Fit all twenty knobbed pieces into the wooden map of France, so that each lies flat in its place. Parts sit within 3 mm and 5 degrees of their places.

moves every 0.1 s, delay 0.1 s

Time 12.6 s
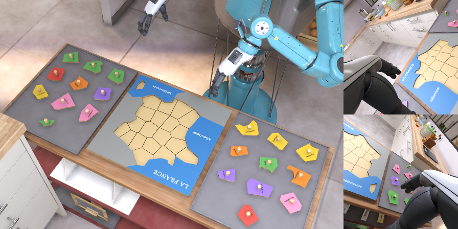C555 R485759546500600500427500432096t515488623i521606624m504606625e490745627 L547745461500600500573500568096t515512623i521394624m504394625e630725458

hold
Lm500502500
Li498500500m500519499
Li496500500m500544485
Li495500500m501555462
Lm502540457
Li498500500m502517469
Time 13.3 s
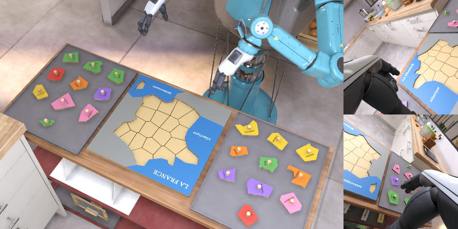C555 R485759546500600500427500432096t515488623i521606624m504606625e490745627 L547745461500600500573500568076t515512623i517395624m505448599e630725458

Lm501504487
Lm500501493
hold
Rm500498500 Lm500500497
Ri498500500m500481499
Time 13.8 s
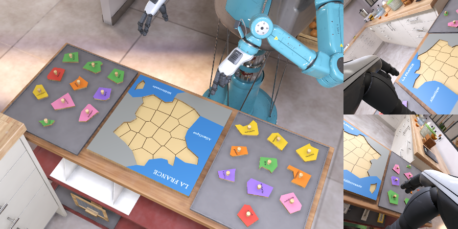C555 R485759546500600500427500432096t515488623i521606624m504606625e490745627 L547745461500600500573500568072t515512623i516394624m506456575e630725458

Ri496500500m500456485
Ri495500500m501445462
Rm502459456
Ri498500500m502483469
hold
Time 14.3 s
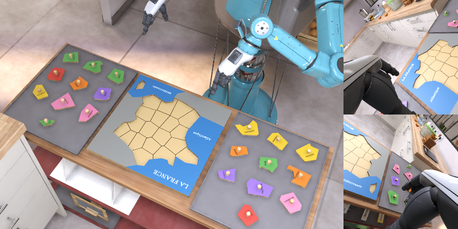C555 R485759546500600500427500432073t515488623i516605624m505548591e490745627 L547745461500600500573500568072t515512623i516394624m506456575e630725458

Rm500499494
Rm500500496
Rm500500497 B503497505
B510489516
B520479531
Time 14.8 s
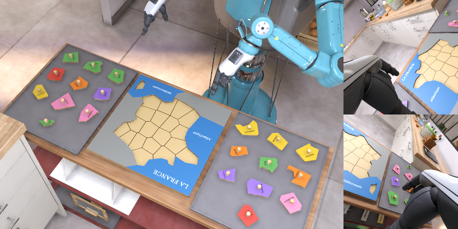C555 R485759545500600500427500431072t515488623i516605624m506544575e489745626 L547745460500600500572500569072t515512623i516394624m506456575e630725458

B530470545
B537464555
B541460561
B542459563
B539462560
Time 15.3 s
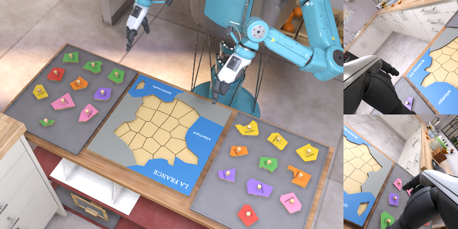C555 R468759523500600500442500418072t515488623i516605624m506544575e459745606 L545745452500600500558500582072t515512623i516394624m506456575e627725465

B534467552
B527473541
B517482527
B507493511
hold
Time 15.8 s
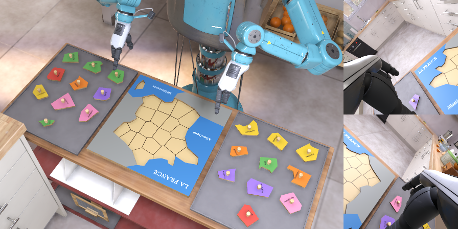C555 R457760503500600500455500410072t515488623i516605624m506544575e433745580 L545745445500600500544500590072t515512623i516394624m506456575e624725472

hold
hold
hold
hold
hold
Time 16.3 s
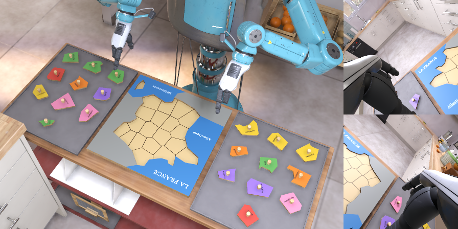C555 R458759503500600500456500410072t515488623i516605624m506544575e433745580 L545745445500600500544500590072t515512623i516394624m506456575e624725472

R494501499500501500500t500502501i500498501 L504503495500502500500t500498501i500502501
R484504497500502500500t500507501i500493501 L507507489500504500500t500493501i500507501
R471507494500504500500t500512501i500489501 L515513479500507500500t500488501i500512501
R459509491500506500500t500513501i500488501 L522518470500511500500t500487501i500512500
R449511489500507500500i499487500 L527523463500514500500t500490501
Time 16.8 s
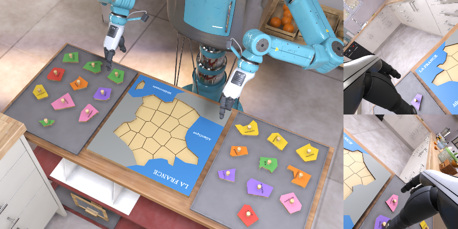C555 R449762502500600500452500412059t515496624i516596625m506544575e432744582 L550749439500600500551500586059t515504624i516406626m506456575e628725474

R443513488500507500500t500505499i499487500 L530526459500516500500t500495499i500508500
R441514488499508501500t500503498i500489500 L531527456500516501500t500497498i500512500
R441514488499508501500t500508499i500488500 L532527456499516501500t500493499i500512500
R441513488499508501500t500510500i500488500 L532528457499516500500t500490500i500511500
R442513488499508501500t500511500i500489500 L531527457499516500500t500489500i500512500
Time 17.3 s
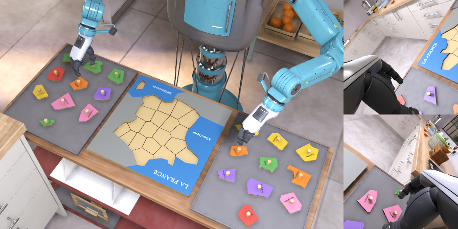C555 R419769495500600501440501420037t515508624i515576625m506544575e429740586 L566763417500600501574500568038t515492624i516422625m506456575e638723479

R446512489500508501500t500511500i500495500 L528524460499515500500t500489500i500505500
R452510490500507500500t500510500i500496500 L525522465499513500500t500491500i500506500
R466507492499505501500t500510500 L518516475499509499500t500490500
R479505495t500501500i500494499m500500499 L511510485499506499500t500499499i500505499m500500499
R491502498500501501500t500501500i500499500m500500499 L506504494t500499500i500501500m500501500
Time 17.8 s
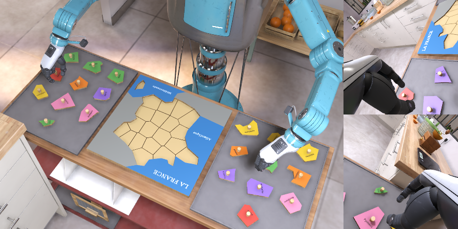C555 R395774490500600500431500427017t515524625i515568626m506544574e428738579 L578774399500600500587500549018t515477625i516432626m506456574e629725475

R497500499t500501500i500499500m499500500 Li500501500m500501500
Rt500506499i500497499m500500499 Lt500495499i500504499m500500499
Rt500503500i500501500m500500501 Lt500498500i499500500m500499500
R500501500 L500501500t500498500i500501500
R500505500m500500501e500506500 L500506499i500498501m500500501e498507499
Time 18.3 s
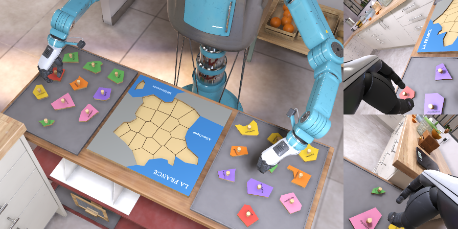C555 R393774490500600500431500428013t515527624i515565625m506543574e428738577 L579774399500600500588500548015t515475624i515434625m506456574e627725474

R500513500e501517499 L500513499t500498500i500502500e496519499
R501522499e503527498 L499521500501500500500t500499500i500499500e496529500
R500527499e503530498 L499527500e496532500
R500527500e503529498 L500527500e498531500
R500523500e501527498 L500523500i499499500e500528500
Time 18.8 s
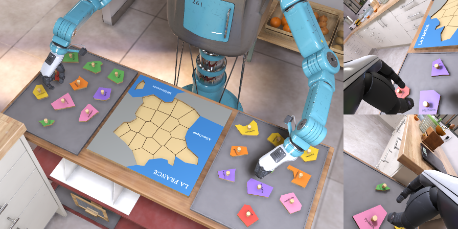C555 R393784490500600500431500428014t515526625i515567625m506543574e429747577 L579784398500600501588500548014t516474624i516433625m506457574e626736474

R500520500e500526498 L500520500e501526499
R500520500e500525499 L500520500e501526499
R500519500e500525499 L500519500e501526499
R500517500e500525498 L500518500e501526499
R500513500e499524498 L501513500e502525499
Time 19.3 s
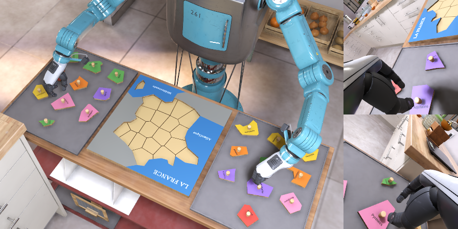C555 R393795490500600500431500428014t515526625i515567625m506543574e430761576 L579795398500600500588500548014t516474624i515433625m506457574e626750473

Re500516498 Le501516499
hold
hold
hold
hold
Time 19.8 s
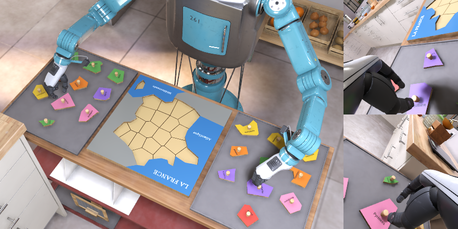C555 R393797490500600500431500428014t515526625i515567625m506543574e430768575 L579797398500600500588500548014t516474624i515433625m506457574e627757473

R501514500 L500514499
R501525501499500499500t500504500i500498500 L500524499499500500500t499498500i500503500
R501526501t500506500i500495500 L500525500t499495500i500505500
R500519500500500500500t500506500 L500519500i501505500
R501511500t500505500i500495500 L500512500t500496500i500506500
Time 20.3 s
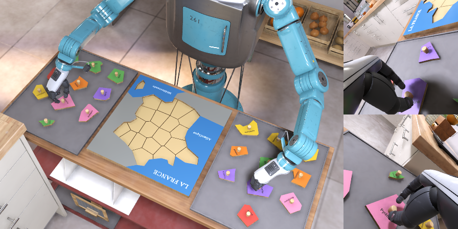C555 R393806490501600500431500428009t515530625i515564625m506543574e432771576 L579806398500600500588500548010t515471624i515436626m506457574e625760474

R500506500t500505500i500495500 L500507500t500496500i500505500
Rt500505500i501495500 Lt500496500i500505500
R500501500t500503500i501495500 Lt500496500i501506500
Rt500503499i501497499 Lt500499499i500503499
R500500500t500507497i500493497m500500497 L500499500t501495498i501506497m500500498
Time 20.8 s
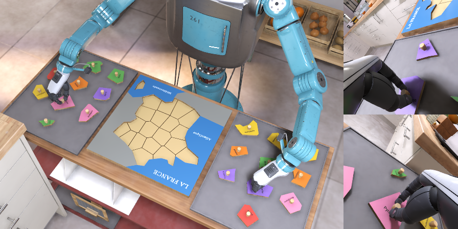C555 R393808490500600500431500428002t515534625i516559626m506543574e432771576 L579808398500600499588500548003t515467625i516442626m506457574e624761474

R500496500t501508497i501492497 L500496500t501492498i501508497m500500497
R500490500t500509497i501491497m500500497 L500490500t501492498i501507498m500500497
R500481500i501492498m500500497 L500481500m500500497
R500476500m500500497 L500476500m500500497
R500483500t501509498m500500497 L500483500m500500497
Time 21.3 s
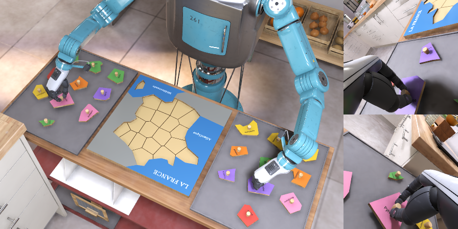C555 R393803490500600500431500428001t515535624i516559626m506544570e431770576 L579803398500600499588500548002t515467624i516443626m506456571e625759474

L500493500
R500499500m500500497 Lm500500497
hold
L500500501
Rm500500497 L497495504500499500500m500500497
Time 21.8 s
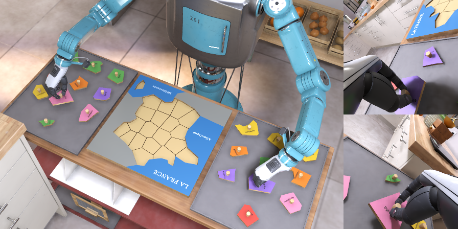C555 R393800490500600500431500428001t515535625i516559626m506544566e430769576 L579799398500600499588500548002t515467624i516443626m506456567e626758473

L492490509500496500500
L482490522500490500500
Rm500501498 L472493535500484500500m500499498
L464496545500481500500
L460498549500479500500
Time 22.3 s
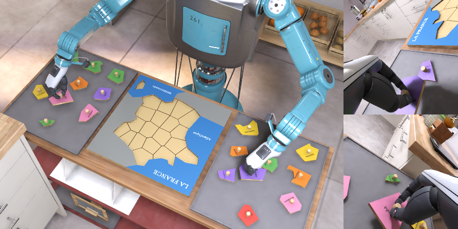C555 R393800490500600500431500428001t515535625i516559626m507545563e430769576 L570796409501600499578500563003t515467624i516443626m507455563e631760478

L458500551500478500500
L458500551501478500500
L458500550500478500500
L458500550500478500500
L459499550500478500500
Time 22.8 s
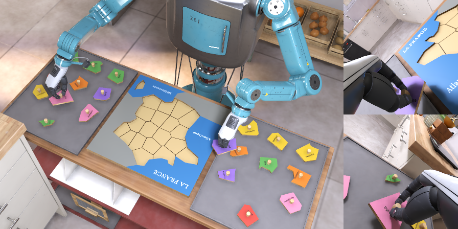C555 R393800490500600500431500428002t515535625i516559626m507545562e430769576 L548796436502600499548500588003t515467624i516443626m507455563e625771484

L460499548500478500500
L467499540500482500500
L475499530500487500500
L478500525499490500500e457519527
L478502524499490500500e442531560
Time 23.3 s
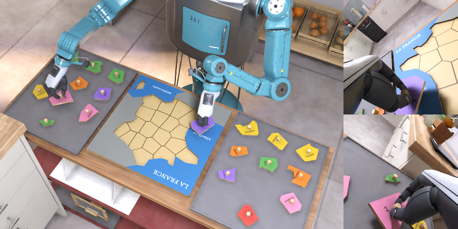C555 R393800490500600500431500428002t515535625i516559626m507545562e430769576 L531795457501600499517501599003t515467624i516443626m507455563e600782488

L477510530501487499500e445526566
L476518533501485498500e460512551
L482520523499490499500e482504526
L491518511499495500500e498503511
L498512503
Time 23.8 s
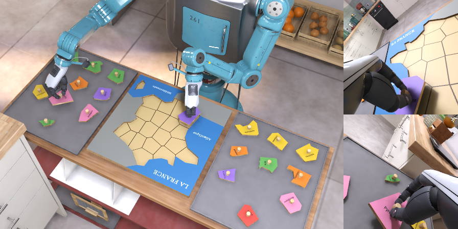C555 R393800490500600500431500428002t515535625i516559626m507545562e430769576 L520801470502600499497501600003t515467624i516443626m507455563e578792512

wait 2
L500500500
hold
L499501500
L499502500
Rt502508498 L500504500499500500500
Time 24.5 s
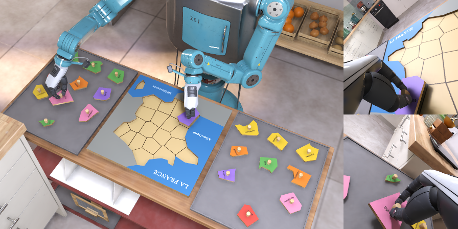C555 R393800490500600500431500428002t515535625i516559626m507545562e430769576 L519804471502600499496501600003t515467624i516443626m507455563e579792513

L500505500
L501505500
L501504500
L501503500
L501501500
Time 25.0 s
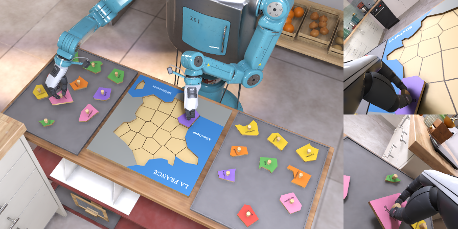C555 R393800490500600500431500428002t516535625i516559626m507545562e430769576 L520806471502600498496502600003t515467624i516443626m507455563e580793514

L501501500
hold
L501501500
L501501500
hold
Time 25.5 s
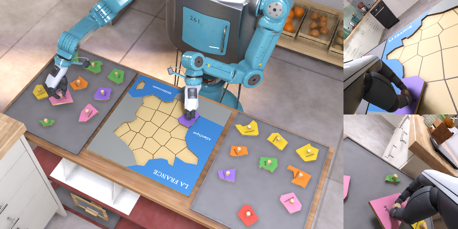C555 R393800490500600500431500428002t516535625i516559626m507545562e430769576 L520807471502600498496502600003t515467624i516443626m507455563e581793515

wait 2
R504495500 L500501500t501496499i501504499
R511490499500499500500 Lt500499500i500501500
R527489498500497500500 Lt500501500i500499500
R543493497500495500500 Lt500502500i500498500
R555496496500494500500 Lt500502500i500498500
